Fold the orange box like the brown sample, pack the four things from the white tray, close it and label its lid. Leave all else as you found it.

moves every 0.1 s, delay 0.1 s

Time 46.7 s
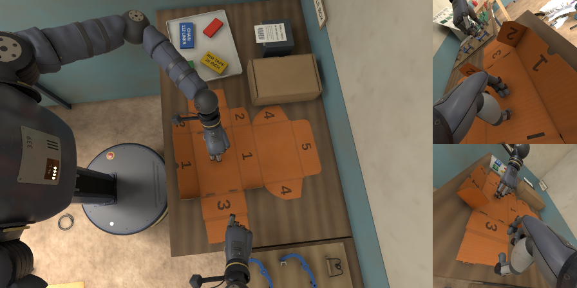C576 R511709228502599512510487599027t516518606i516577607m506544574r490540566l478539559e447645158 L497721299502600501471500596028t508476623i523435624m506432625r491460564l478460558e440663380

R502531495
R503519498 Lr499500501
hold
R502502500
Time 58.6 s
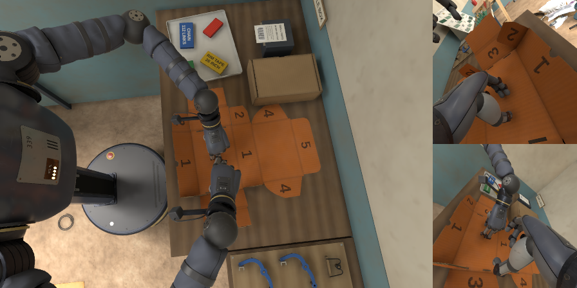C576 R502682270502599512510488599056t517504622i518596624m505555609r490540566l478539559e461635173 L497721299501600501471499596033t508481624i523435624m506432625r490459561l479460555e440663380

Rt500493499i504504499m501526502
Ri502502500m501512500
Rt499499500
L496520501m500499500 B501500500
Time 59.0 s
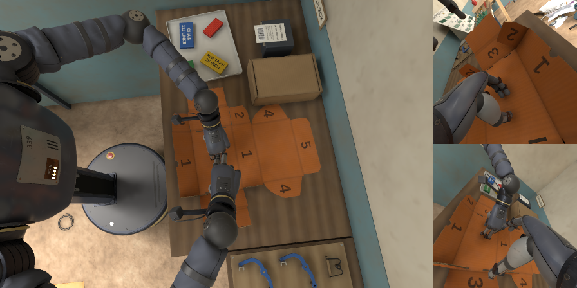C576 R502682270502599512510488599096t516489623i523605624m506602625r490540566l478539559e461635173 L497721299501600501471499596033t508481624i523435624m506432625r490459561l479460555e440663380

L493520500t507492500 B503500500
L490520500r500500501l500500501 B507500500
L487520500 B510500500
L485520499t508491500 B512500500
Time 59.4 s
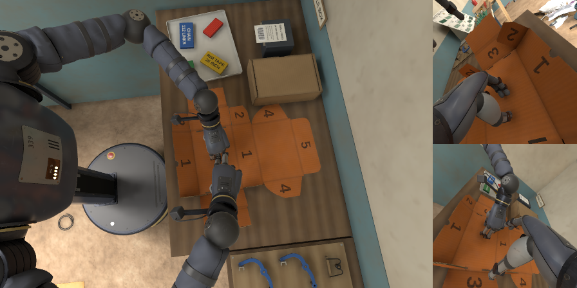C576 R503682270502599512510488599096t515488623i523606624m507606626r490540566l478539559e463635173 L497721299502600501471499596033t507481624i523435624m506431625r490459561l479460555e440663381

L485520499 B512500500
L486520499m500501500r500500499l500500499 B511500500
R503502500 L488520500 B509500500
R503502500 B505500500
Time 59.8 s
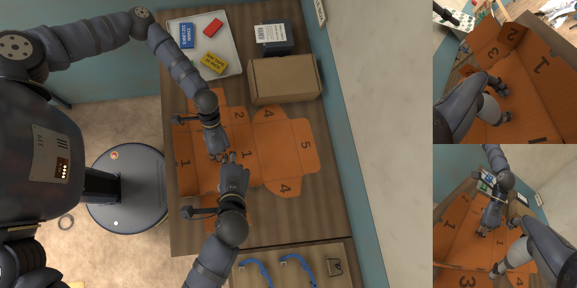C576 R508682271502599512510488599096t515488623i523606624m507606626r490540566l478539559e468635173 L497721299501600501471499596033t508481624i523435624m506432625r490459562l478460556e443663383

L495520501
Lt507492500
Lm500499501l501500501
Lr500500501
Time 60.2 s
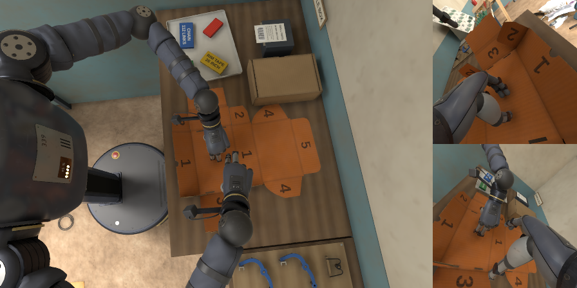C576 R510682271501599512510488599096t515488623i523606624m507606626r490540566l478539559e469635174 L497721299501600501471499596033t508481624i523435624m506432625r490459561l478460555e444663384

hold
Lt507493500i501496501r500500501
Lr500500501l500500501
hold
Lr500500501l500500501
hold
R504502500t500505501i500494501m500497499 L502501500500500500500m500499500
R512506498499497502500t500513501i500485501m500489499 Lt507492500
